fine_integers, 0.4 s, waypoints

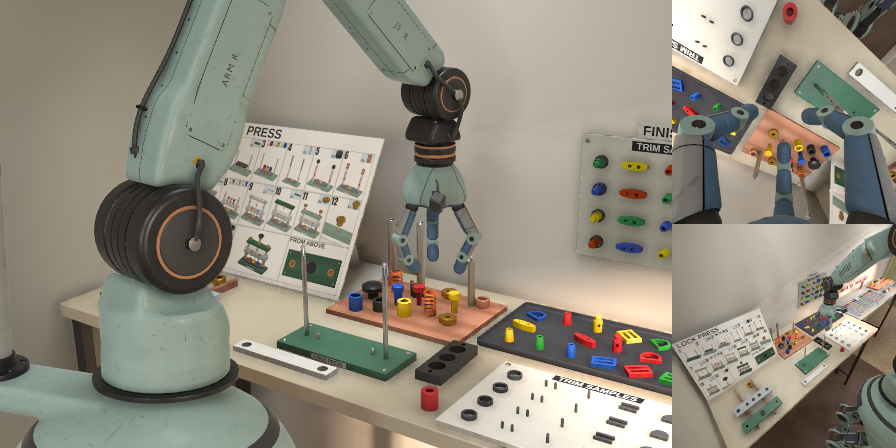R 365 -217 168, -1 1 -100, 24 97 0, 53, tips 0 -41 145, 27 15 144, -27 15 144. Base. Camera -826 -505 610, 89 33 -30, 34 -94 -3
36515,-21670,16779,-3793,-31115,-67,5274,0,-4096,14535,2696,1544,14403,-2700,1543,14402,0,0,0

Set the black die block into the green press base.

36383,-23024,5203,-4070,-31128,47,7326,0,-4413,14617,3857,2278,14634,-3860,2277,14634,-2,0,0
